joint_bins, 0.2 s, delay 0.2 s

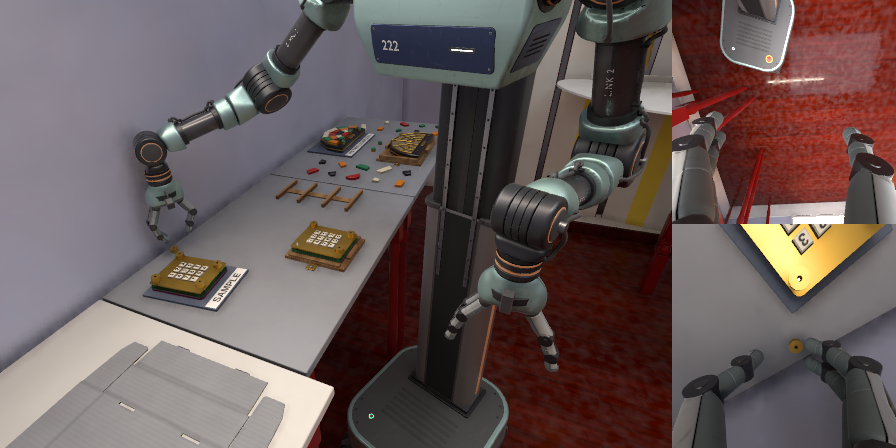R joints 5 43 65 44 -77 -6, 406 -567 66, 0 0 -100, 98 -20 0, 44, tips 0 -31 146, 12 30 147, -12 30 147. L joints -28 5 128 4 -100 -75, 263 249 115, 0 0 -100, -21 98 0, 126, tips 0 75 145, 12 -74 147, -12 -74 147. Torso joints 924. Base. Camera 735 385 621, -59 -61 -53, -69 72 -6

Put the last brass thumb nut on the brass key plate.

130 127 124 126 130 122 91 128 128 128 128 128 128 128 128 128 128 128 128 128 128 128 255 128 128 128 128 128 128 128 128 128 128 128 128 128
